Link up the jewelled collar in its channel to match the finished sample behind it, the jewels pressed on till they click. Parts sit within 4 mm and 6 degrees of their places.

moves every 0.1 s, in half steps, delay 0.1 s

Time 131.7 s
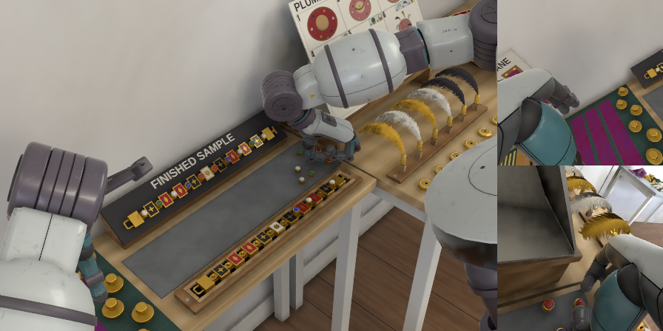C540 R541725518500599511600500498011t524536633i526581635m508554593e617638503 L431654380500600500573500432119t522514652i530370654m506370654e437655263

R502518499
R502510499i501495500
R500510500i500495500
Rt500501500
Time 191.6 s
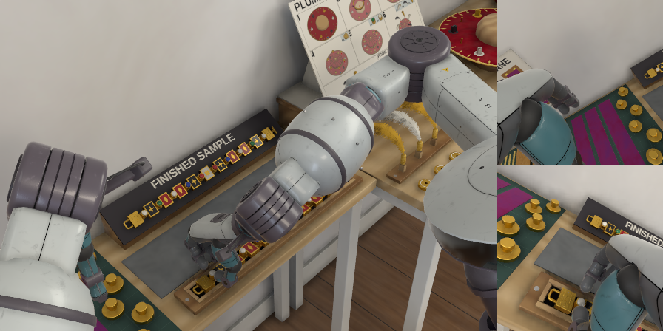C540 R474721432492600494431499572011t524536633i526581635m509554592e577650497 L431654380500600500573500432119t522514652i530370654m506370654e437655263

R485490517m500500501
R482498520
R486508515
R494518509
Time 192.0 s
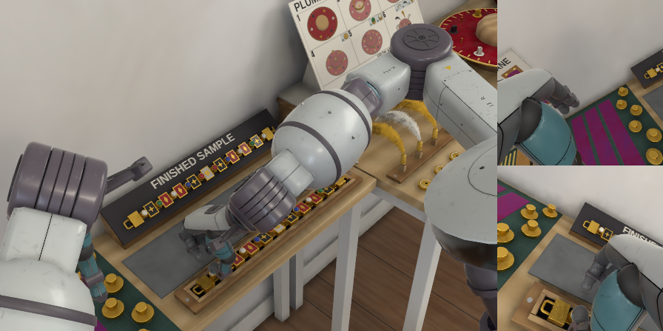C540 R471719435492600494431499572011t524536633i526581635m509554593e578649497 L431654380500600500573500432119t522514652i530370654m506370654e437655263

R502524499
R505526495
R503528497
R501526498500500500500t499497503
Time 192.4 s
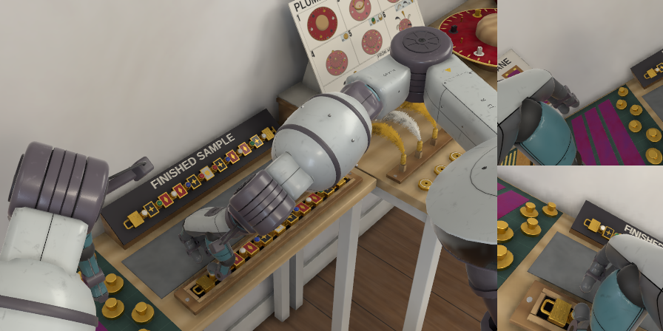C540 R471721435492599493431499572009t525538630i526581635m509554593e578650497 L431654380500600500573500432119t522514652i530370654m506370654e437655263

Rt499495504
Rt499494506
Rt499493507
R499518502
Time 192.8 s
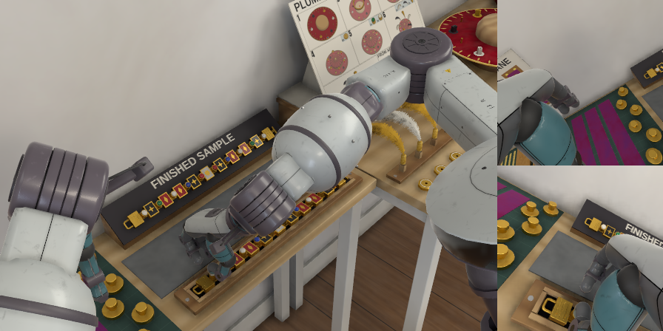C540 R471721435492599493431500572008t524539629i526581635m509554593e578651497 L431654380500600500573500432119t522514652i530370654m506370654e437655263

R499506502t500492507e500492500
R502490501t499489508i499502500
R511468499t499484507i499506500
R523446498t499482503i499509500
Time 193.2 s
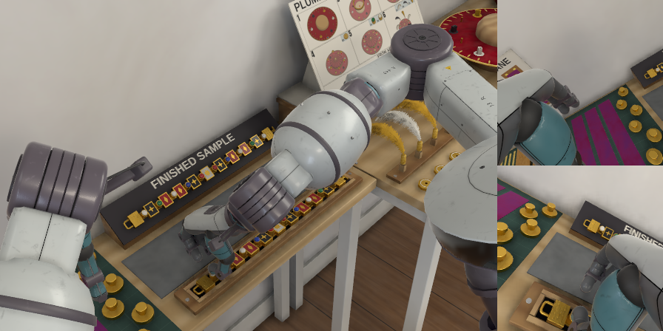C540 R471719435493599493431500572015t524533636i526582635m509554593e578649497 L431654380500600500573500432119t522514652i530370654m506370654e437655263

R535418499t500488500i499510501
R544402499t498494503i498510506
R545398502t497496509i497510512e547440504
R541406503t496497510i497508512e546440500
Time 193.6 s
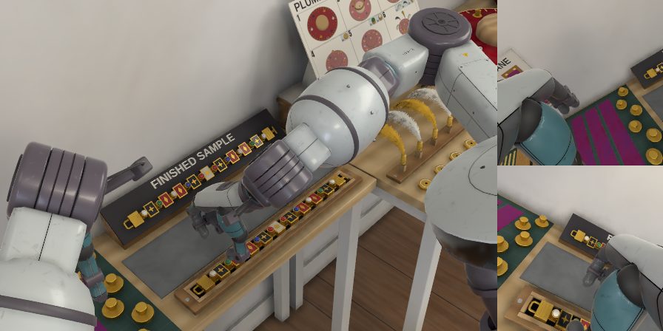C540 R477705435491599493431499573035t523518638i524593637m509554593e584641498 L431654380500600500573500432119t522514652i530370654m506370654e437655262

R532424502t498499506
R525446500500498500500t499501502
R512472501t501500501
Rt502499501
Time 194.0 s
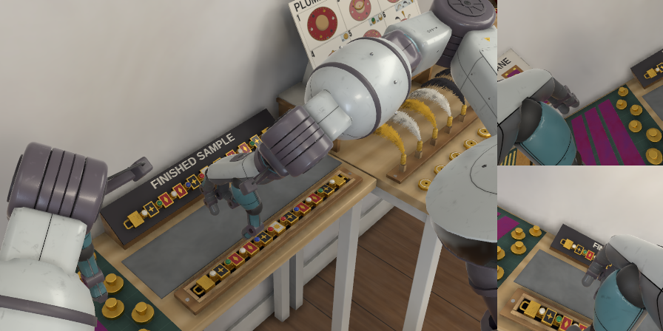C540 R484688435491599493431499572041t520516647i521601649m509554593e592632498 L431654380500600500573500432119t522514652i530370654m506370654e437654262

hold
hold
hold
hold
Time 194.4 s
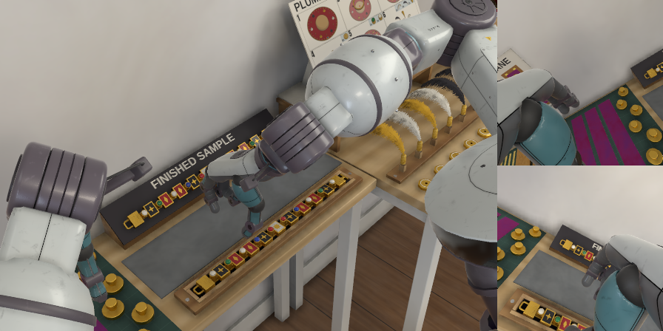C540 R484688435491599493431499572042t522515648i521601649m509554593e593632498 L431654380500600500573500432119t522514652i530370654m506370654e437654262

hold
R500500500
hold
hold
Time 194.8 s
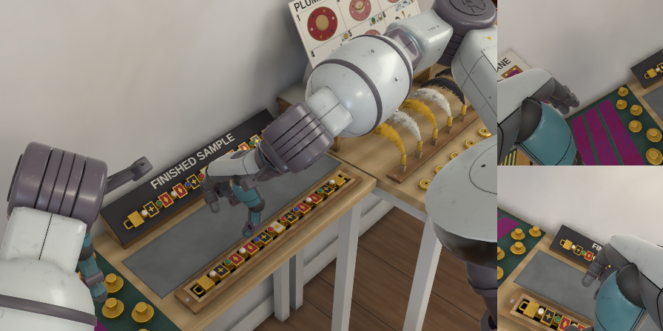C540 R484688435491599493431499572042t522515648i521601649m509554593e593632498 L431654380500600500573500432119t522514652i530370654m506370654e437654262

hold
hold
hold
hold
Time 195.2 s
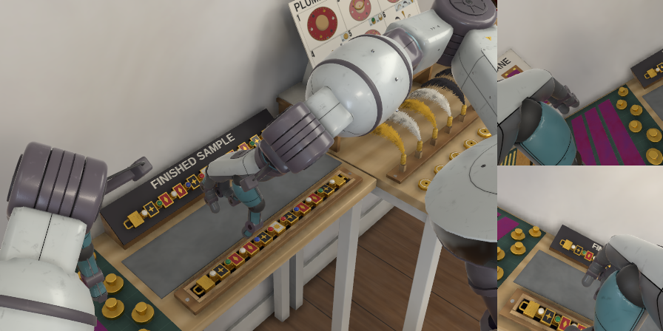C540 R484688435491599493431499572042t522515648i521601649m509554593e593632498 L431654380500600500573500432119t522514652i530370654m506370654e437654262

done
